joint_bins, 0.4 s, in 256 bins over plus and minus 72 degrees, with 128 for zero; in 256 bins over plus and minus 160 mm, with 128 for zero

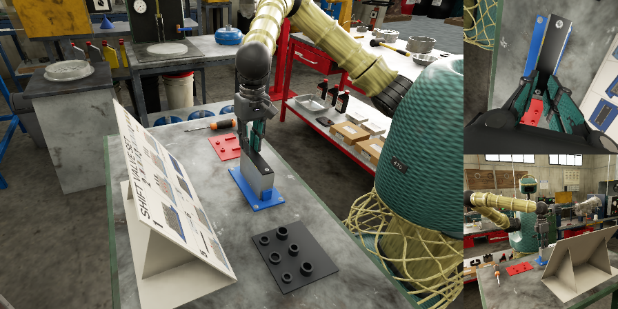R joints 133 36 60 110 -58 -78 -36, 658 -99 124, 0 2 -100, 99 12 0, 21. Torso joints 481. Camera 876 511 554, -21 -78 -59, -97 26 1

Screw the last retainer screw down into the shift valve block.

119 132 140 129 123 119 51 47 128
